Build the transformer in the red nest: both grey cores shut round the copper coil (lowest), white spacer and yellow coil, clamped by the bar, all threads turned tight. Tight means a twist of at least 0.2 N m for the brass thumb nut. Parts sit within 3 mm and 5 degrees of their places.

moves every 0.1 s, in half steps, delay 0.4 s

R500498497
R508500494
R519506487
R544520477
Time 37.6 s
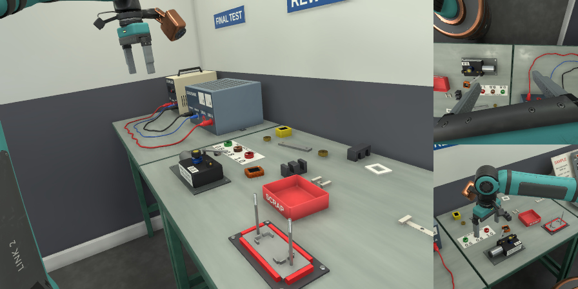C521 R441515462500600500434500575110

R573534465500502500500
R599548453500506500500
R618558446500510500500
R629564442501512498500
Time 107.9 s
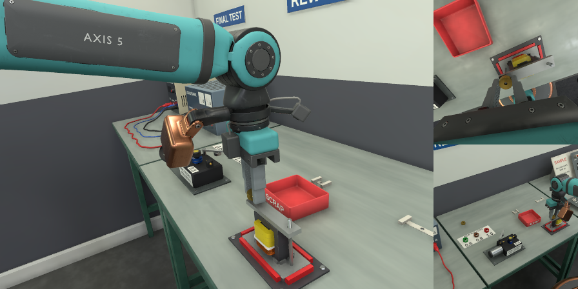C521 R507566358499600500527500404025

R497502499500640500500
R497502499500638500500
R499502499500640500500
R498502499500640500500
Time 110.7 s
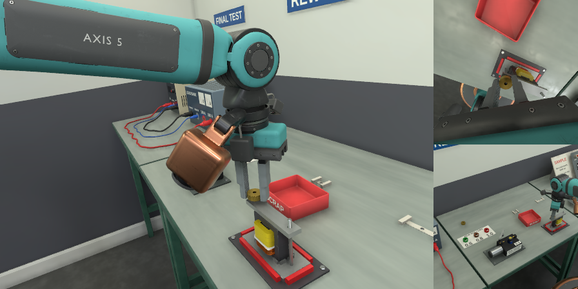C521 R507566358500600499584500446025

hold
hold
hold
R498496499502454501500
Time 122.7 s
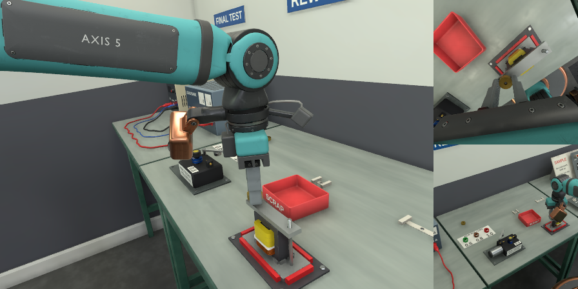C521 R507566358500600500488500401026

R498498499500638500500
R498498499500638500500
R498498500500638500500
R498498498500638500500
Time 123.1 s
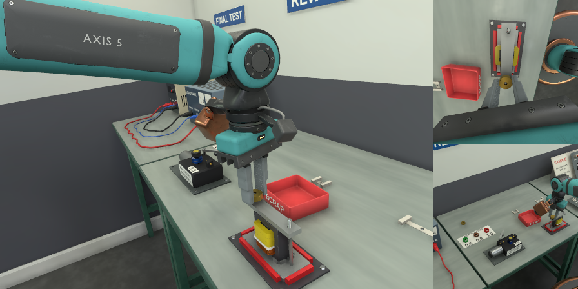C521 R507566358500600500420500440026

R498498498500638500500
R497498499500638500500
R499498498500638500500
R499498499500638500500
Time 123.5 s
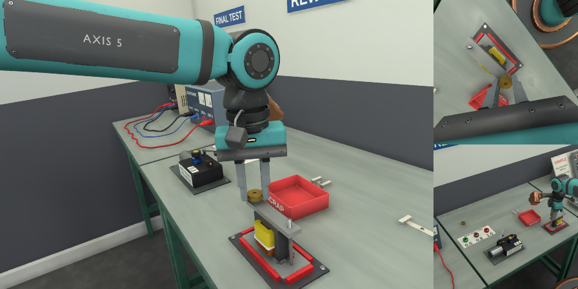C521 R507566358500600500401500517026

R498498499500638500500
R498498499500638500500
R498498500500638500500
R498498500500638500500
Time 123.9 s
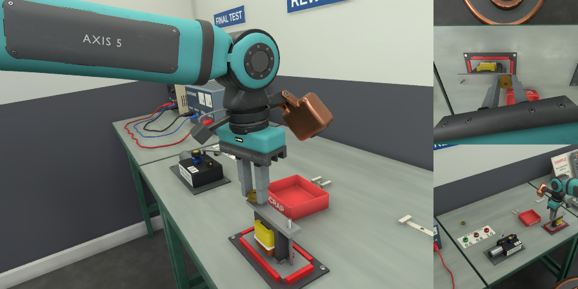C521 R507566358500600500445500583026

R498498499500638500500
R497498499500638500500
R497498500500638500500
R499498499500636500500
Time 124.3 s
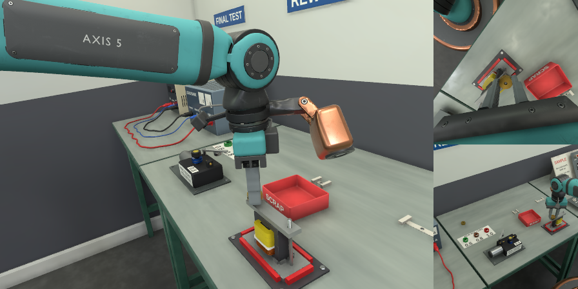C521 R507566358500600500523500597026

R498498499500636500500
R498500499500638500500
R498498500500638500500
R498498500502638500500
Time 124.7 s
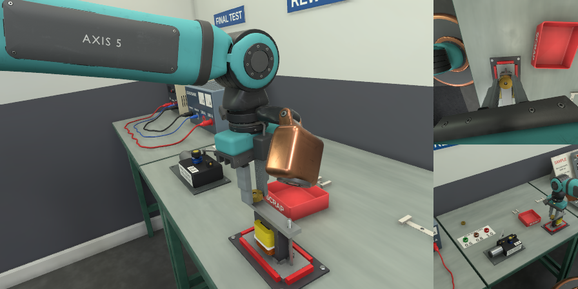C521 R507567358500600500586500551026

R498498501502626499500
R500498500500600500500
R499498498500568500510
R499498499500536500509
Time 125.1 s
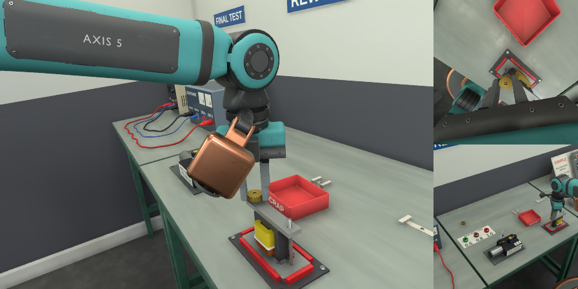C521 R507567358500600500596500473026

hold
hold
hold
hold
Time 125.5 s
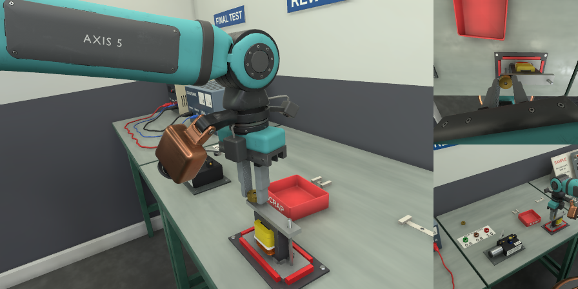C521 R507567358500600500562500421027

R498498499500454500500
R498498499500410500500
R498498499500376500500
R500498500500366500500
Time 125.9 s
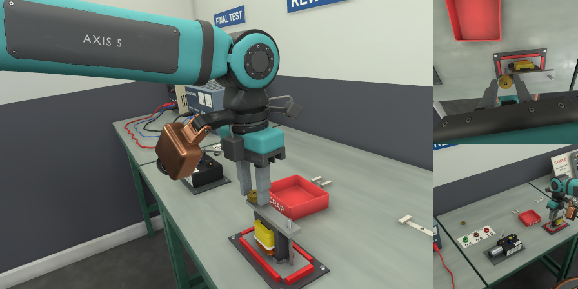C521 R507567358500600500556500417035

R500498500500362500500
R498500501500362500500
R498500498500362500500
R498498498500362500500
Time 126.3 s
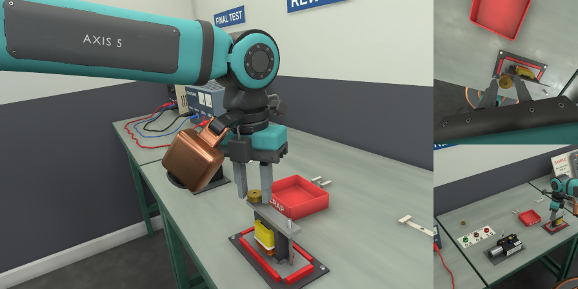C521 R507567358500600500589500455035

R498498500500362500500
R498498499501362498500
R498498499501362498500
R499498498502362499500
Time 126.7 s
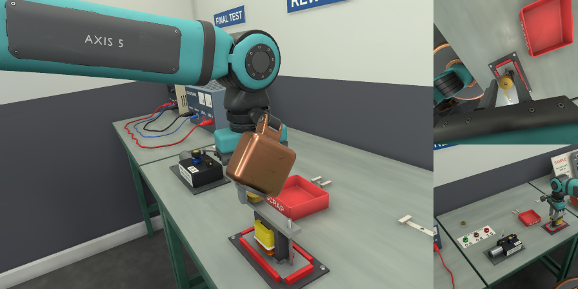C521 R507567358499600500594501533035

R499498498500362500500
R497498499500362500500
R498498500500362500500
R498498500502364500500
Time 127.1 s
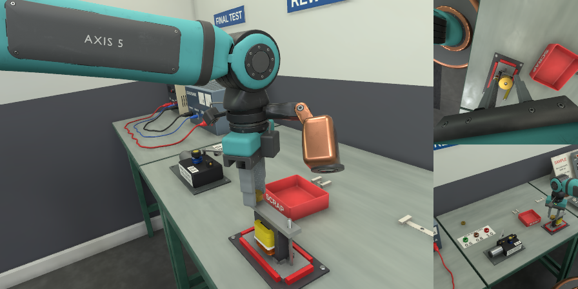C521 R507567358500600500540500592035

R498498499503364499500
R499498497501362498500
R498498499500362500500
R499498498500362500500
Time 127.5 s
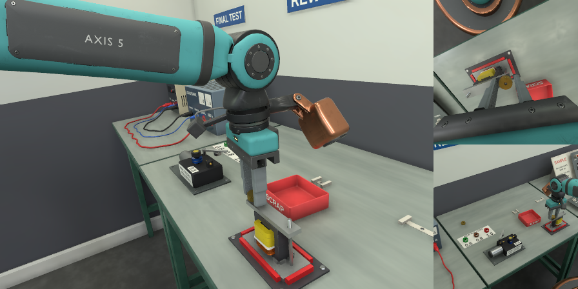C521 R507567358500600499461501592035

R499498498500362500500
R499498498500362500500
R498498498500362500500
R498498500500362502500
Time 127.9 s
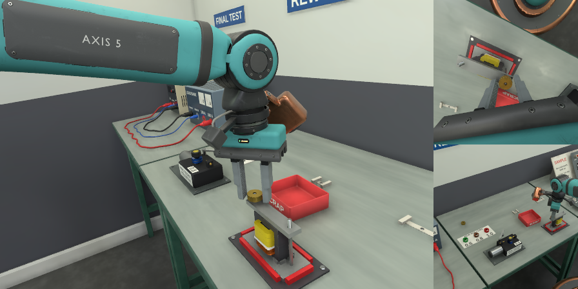C521 R507567358500600499407501535035

R498498499499362502500
R500498500500362500500
R500498500500362500500
R499498498500364500500
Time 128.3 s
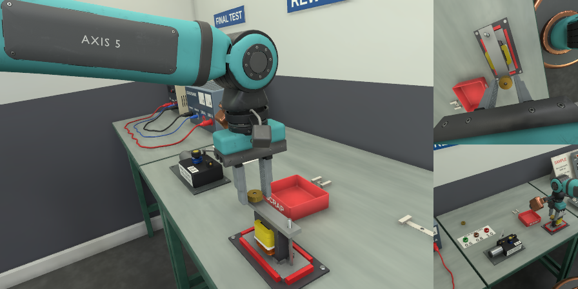C521 R507567358501600500410501456035

R497498499500376500500
R498498498500400500500
R498498498500432500465
R500498500498464500500
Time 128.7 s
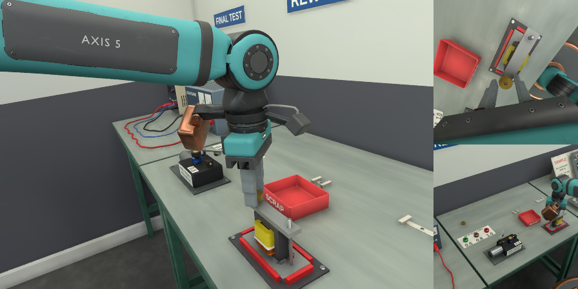C521 R507567358501600500470501405035

hold
hold
R498498499500500500500
hold
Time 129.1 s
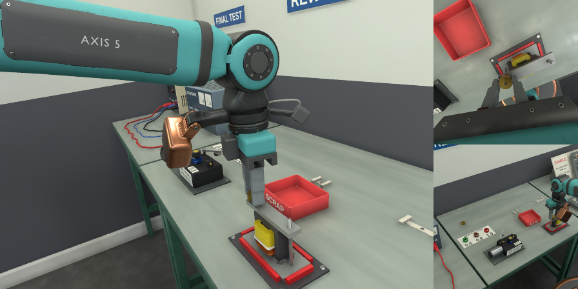C521 R507567358500600501525501403025

hold
hold
R498498499500546500500
R498498499500590500500
R498498500500624500500
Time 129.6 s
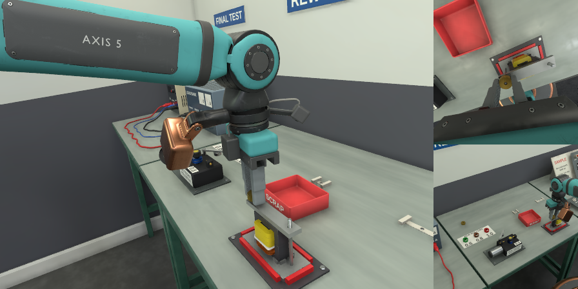C521 R507567358500600501528501404024

R500498500500634502500
R500498498500636502500
R499498498500638500500
R499498498500638500500
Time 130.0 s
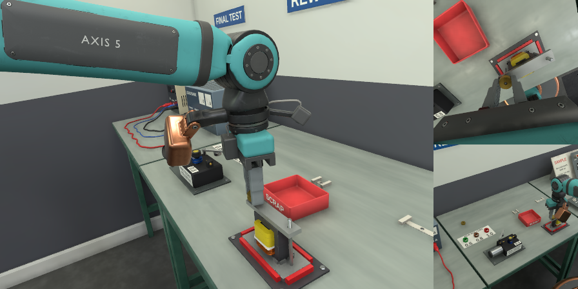C521 R507567358500600501507500400024

R499498498500638500500
R498498499500638500500
R498498499500638500500
R499498498500638500500
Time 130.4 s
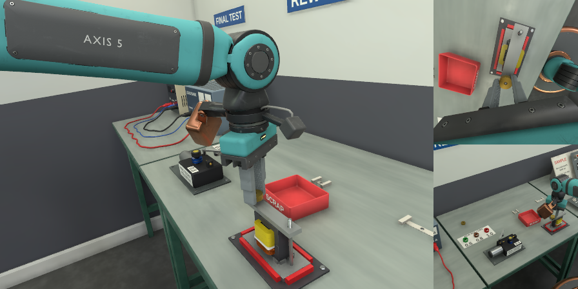C521 R507567358500600500434500425024

R498498498502638500500
R498498498502638500500
R497498499500638500500
R497498499500638500500
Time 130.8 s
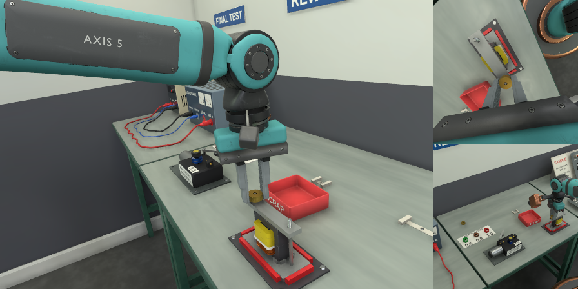C521 R507567358500600499400500496024

R499498499500638500500
R498498499500638500500
R498498499500638500500
R498498500500638500500
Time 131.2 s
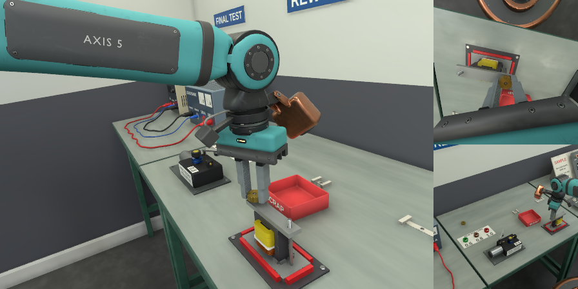C521 R507567358500600500429500570024

R498498500500638500500
R498498498500638500500
R497498499500638500500
R497498500500638500500
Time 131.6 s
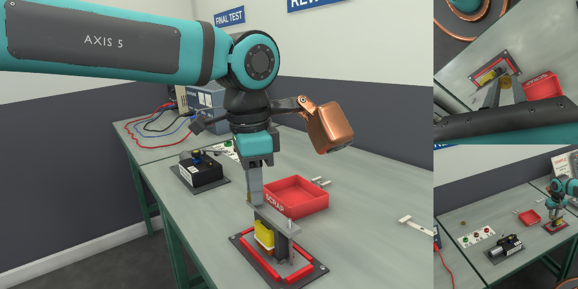C521 R507567358500600500502500600024

R497498500500638500500
R498498499500638500500
R498498499500638500500
R498498500500638500500
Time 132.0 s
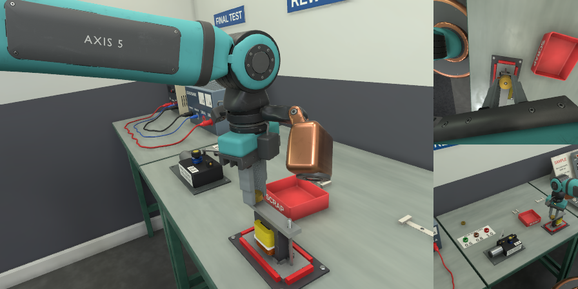C521 R507567358500600500574500567024

R498498500500638500500
R498498501500626500500
R500498500500600500500
R500498500500568500511
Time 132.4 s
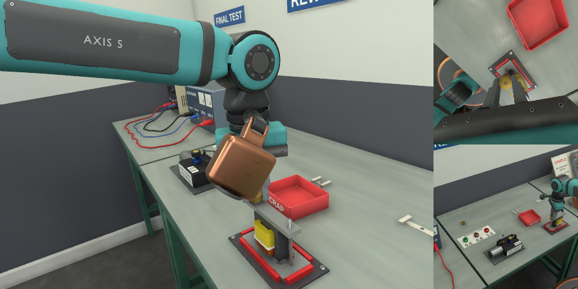C521 R507567358500600500600500493024

R500498500500536500500
R498498499
hold
hold
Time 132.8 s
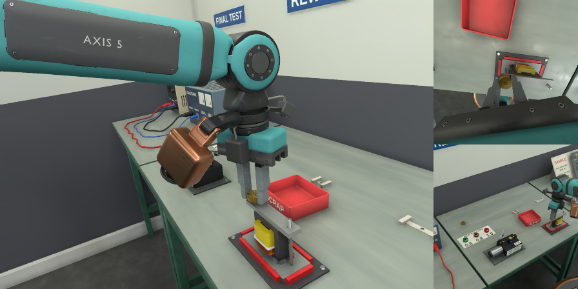C521 R507567358500600500569500427024

hold
R498484499
R499470502
R503458521500496500500
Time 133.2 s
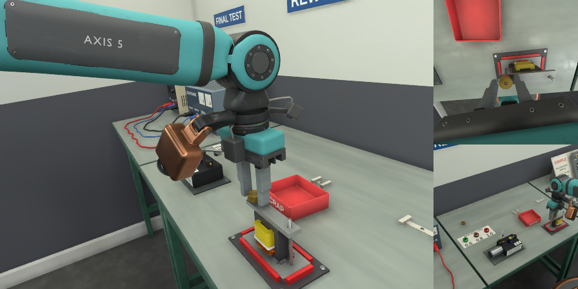C521 R507567358500600500556500417035

R509460544500490500511
R516472583500480500500
R523488617500468500500
R527500640501444498500
R528510651503422500500
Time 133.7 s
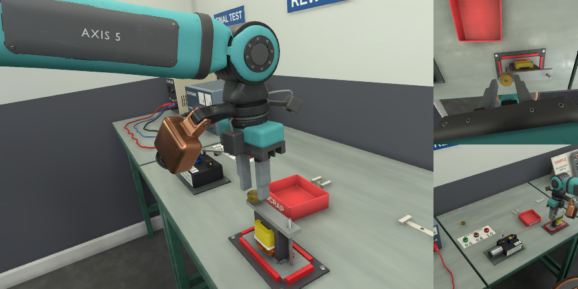C521 R507563359500600500557500418035

R529512651503402500500
R528514650501392502500
R527514649500388500500
R527514648502386499500
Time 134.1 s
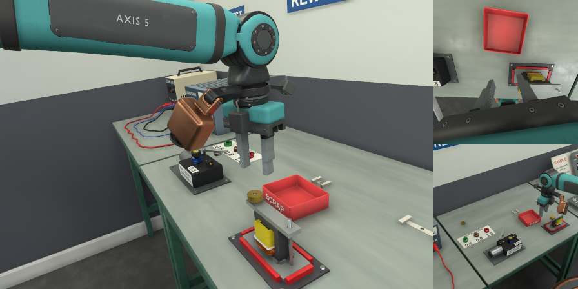C521 R511560376500600499570500429046

R527512648502386500500
R528512647502386500500
R529514647502386500500
R528514647502386501500
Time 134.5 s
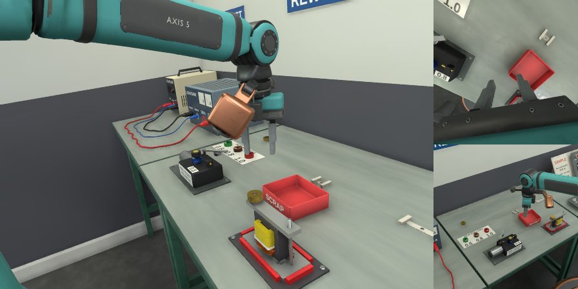C521 R516563401499600499598501480046

R529514647503386499500
R528512647503386500500
R529512646501388499500
R529514647502390499500
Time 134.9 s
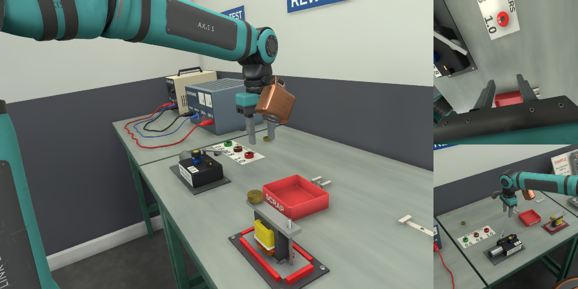C521 R521565427499600499589501545046

R530516647502400499500
R529520643502416499500
R527528628502440500500
R523534608502460500500
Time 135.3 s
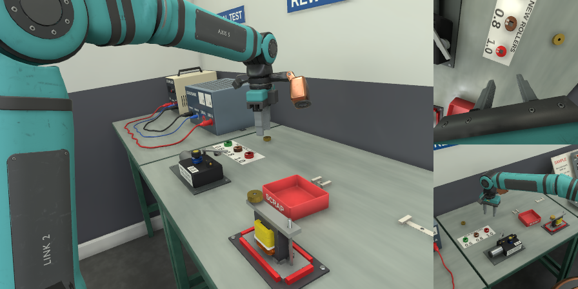C521 R526568452499600499542501591046

R517540580502478500500
R512542554
R507536528
R504526511
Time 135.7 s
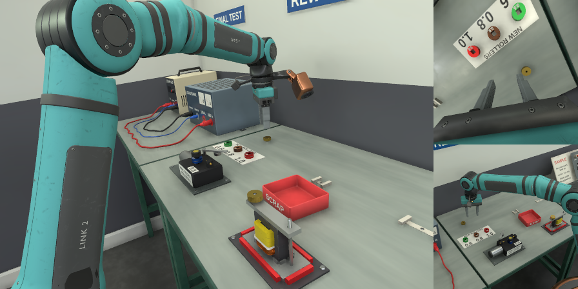C521 R531571476500600499491501600046

R502514500
hold
R500500498
hold
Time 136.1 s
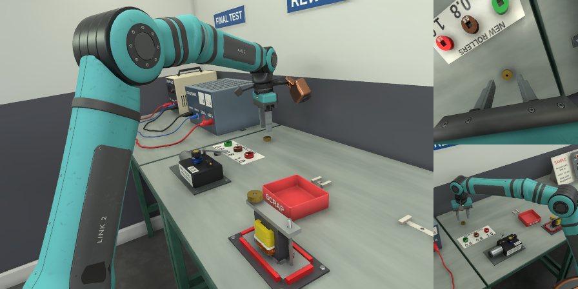C521 R533579488500600499481501598046

hold
hold
hold
R501496496
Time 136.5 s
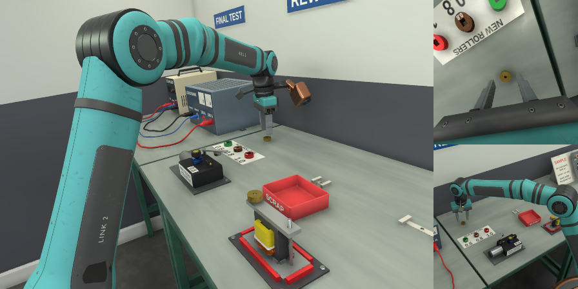C521 R533581488500600499481501598046

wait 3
R501506496
R501516496500500500489
R501528496
R498534498
R498532498
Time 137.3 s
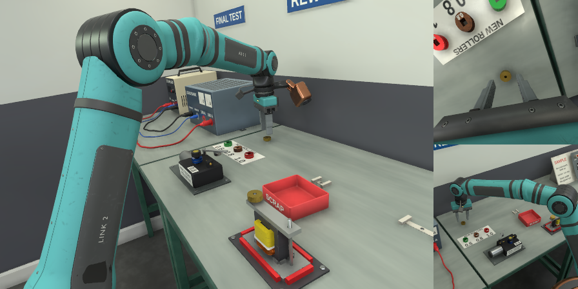C521 R534581488500600499481501598046

R498522498
R501510496
hold
hold
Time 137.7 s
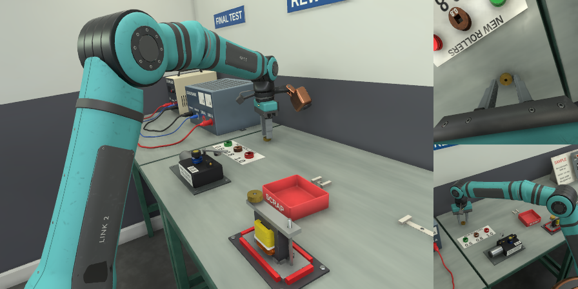C521 R534586488500600499481501598035

R500498498502500500465
hold
hold
R498496498500500500500
hold
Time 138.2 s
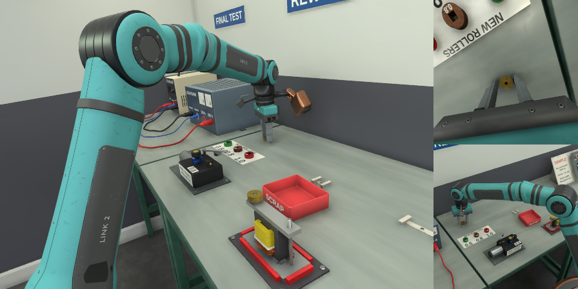C521 R534588488500600499481501598035

hold
hold
R500482498
R501466494
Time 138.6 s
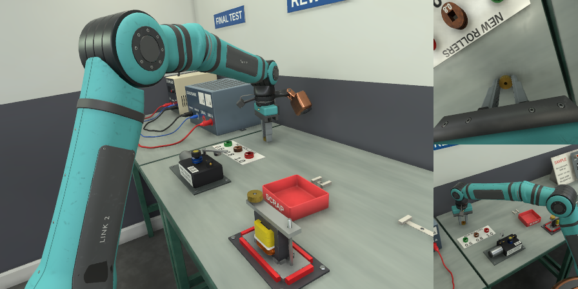C521 R534588488500600500481500598025

R498444477500498500500
R495430452500494500500
R491428413500482500500
R486434379500466500500
R484450355500444500500
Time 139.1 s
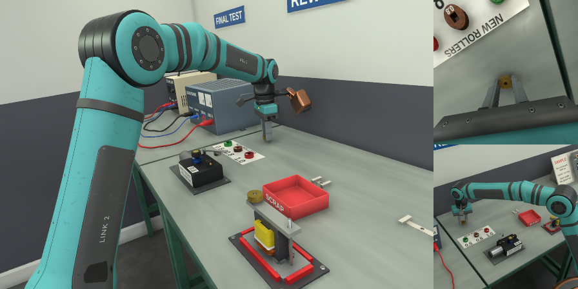C521 R534586488500600500481500598025

R482460345500426500500
R483468343500408500500
R482472344500398500500
R483474345500392500500
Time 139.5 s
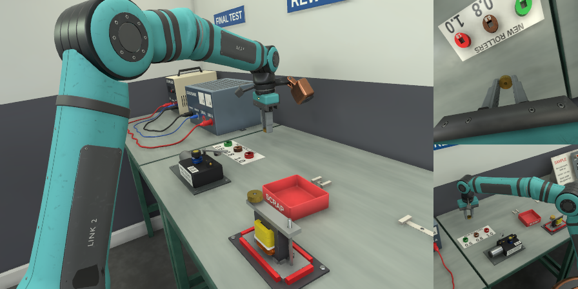C521 R533576476500600500472500596025

R483474343499388499500
R482474344499388498500
R481472345500388500500
R482474344498388501500
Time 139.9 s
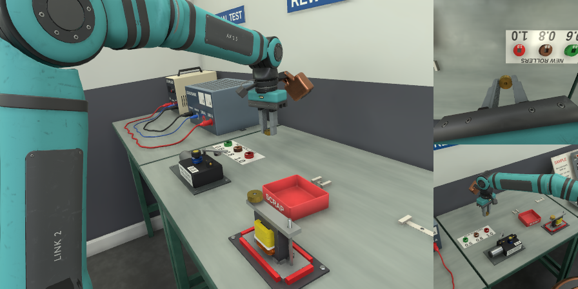C521 R530570450500600500430500571025

R484474345498388500500
R483474346498386500500
R483474346498386500500
R481474344498388499500
